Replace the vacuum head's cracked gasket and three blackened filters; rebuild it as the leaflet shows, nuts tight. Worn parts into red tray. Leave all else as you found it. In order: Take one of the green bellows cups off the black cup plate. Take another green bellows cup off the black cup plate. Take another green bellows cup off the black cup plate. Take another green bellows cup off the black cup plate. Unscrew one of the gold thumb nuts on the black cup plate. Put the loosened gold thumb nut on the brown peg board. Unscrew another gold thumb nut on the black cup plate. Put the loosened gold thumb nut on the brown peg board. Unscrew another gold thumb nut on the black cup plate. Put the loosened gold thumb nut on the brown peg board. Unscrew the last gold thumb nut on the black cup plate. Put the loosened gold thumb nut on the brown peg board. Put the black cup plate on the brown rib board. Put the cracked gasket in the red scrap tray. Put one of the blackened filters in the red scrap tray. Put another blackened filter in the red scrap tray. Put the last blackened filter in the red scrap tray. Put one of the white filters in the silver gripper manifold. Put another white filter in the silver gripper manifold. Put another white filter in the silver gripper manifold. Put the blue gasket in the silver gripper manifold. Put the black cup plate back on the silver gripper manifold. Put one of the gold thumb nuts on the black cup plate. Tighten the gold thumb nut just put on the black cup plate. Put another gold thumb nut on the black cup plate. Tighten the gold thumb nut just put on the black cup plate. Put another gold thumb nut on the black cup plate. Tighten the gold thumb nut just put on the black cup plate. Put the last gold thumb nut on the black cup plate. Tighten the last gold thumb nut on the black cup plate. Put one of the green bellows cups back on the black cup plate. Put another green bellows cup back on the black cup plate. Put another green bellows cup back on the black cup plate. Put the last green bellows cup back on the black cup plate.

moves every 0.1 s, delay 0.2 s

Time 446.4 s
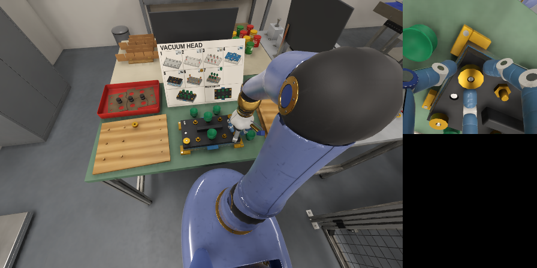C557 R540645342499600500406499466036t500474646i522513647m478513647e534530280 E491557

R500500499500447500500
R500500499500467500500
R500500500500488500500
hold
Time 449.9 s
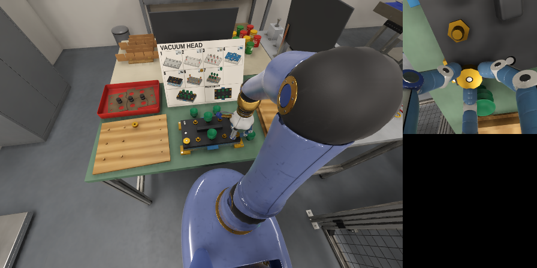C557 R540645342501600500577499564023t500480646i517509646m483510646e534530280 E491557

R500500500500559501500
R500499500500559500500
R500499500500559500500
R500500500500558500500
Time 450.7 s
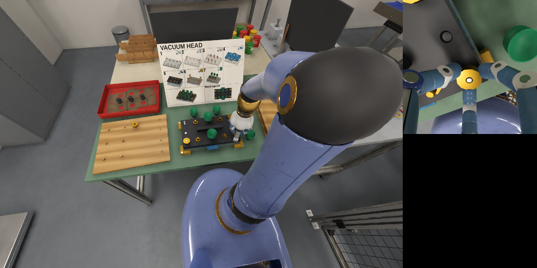C557 R540645342500600500547500412023t500480646i516510646m483509646e534530280 E491557

R500499501500512500500
R500499501500502500500
hold
Rt500510496i488493494m512491494
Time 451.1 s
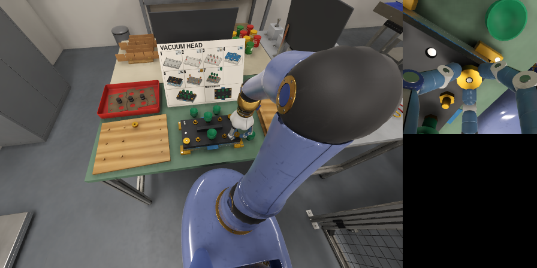C557 R540645342500600499519499402023t500481646i516510646m482510647e534530280 E491557

R500499501500498500500t500503498i496498498m504497498
R500499500500496500500t500499500i501500500m499500500
R500500500500492500500t500499500i501501500m499501500
R500500500500484500500t500498500i501501500m499501500
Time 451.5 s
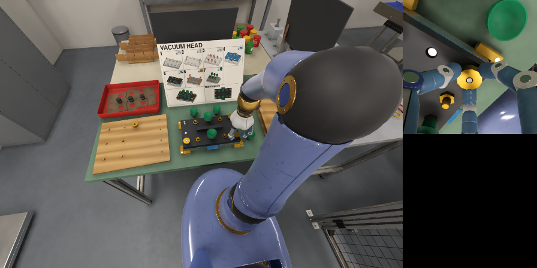C557 R540645342500600499521499402025t500480646i517511647m481510647e534530280 E491557

R500500500500467500500t500498500i502501500m499501500
R500500500500451500500t500496500i503501500m497502500
R500500500500445500500
R500499500500444500500t500498500i503501500
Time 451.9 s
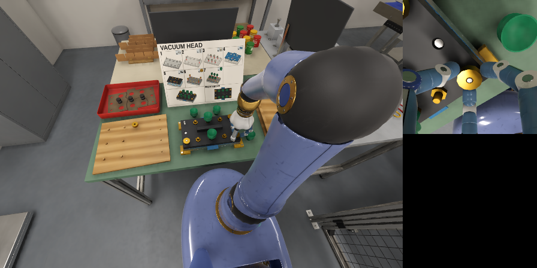C557 R540645342500600499563499422030t500477646i519512647m480511647e534530280 E491557

R501499500500443500500
R501500500500442500500
R500500500500442500500
R500500500500443500500
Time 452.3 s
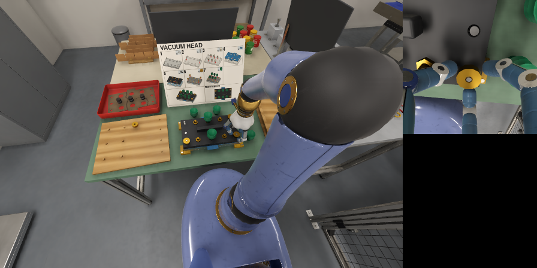C557 R540645342500600500600500496035t500475646i522513647m477512647e534530280 E491557

R500500500500444500500
R500500500500444500500t500499501
R500500500500443500500
R500500500500443499500
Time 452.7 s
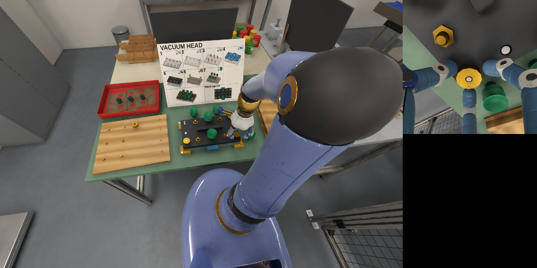C557 R540645342500600500569500573035t500475646i522513647m477512647e534530280 E491557

R500500500500443499500
R500499500500443500500
R500499500499444500500
R500500500500444499500
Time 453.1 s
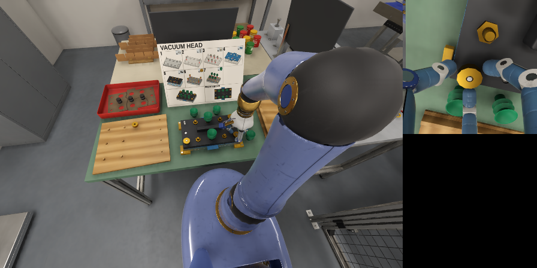C557 R540645342500600501489499599036t500474647i522513647m477512647e534530280 E491557

R500500500500444500500
R500500500500443500500
R500500500500443499500
R500500500500443499500
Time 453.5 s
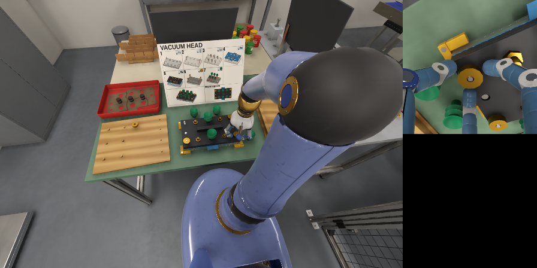C557 R540645342499600500418499557036t500474647i522513647m477512647e534530280 E491557

R500500500500444500500
R500500500500443500500
R500499500500443499500
R500499500500443499500
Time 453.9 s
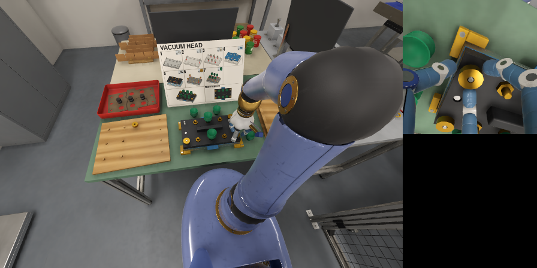C557 R540645342499600500403499476036t500474647i522513647m477512647e534530280 E491557

R500500500500443499500
R500500500500448500500
R500500500500467500500
R500500500500488500500
